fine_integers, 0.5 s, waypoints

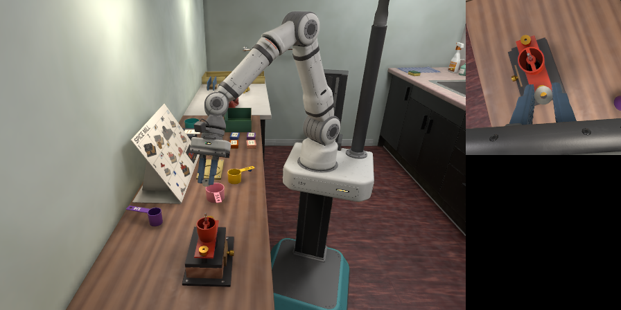R 551 -271 238, 52 4 -86, 8 -100 0, 22. Base. Camera 1231 90 704, -83 -33 -45, -36 93 -2
55108,-27129,23835,-30037,-1126,-8383,2222,0,0,0

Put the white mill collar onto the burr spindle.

62487,-24230,21161,-30001,-1117,-8461,1667,-3,0,-2
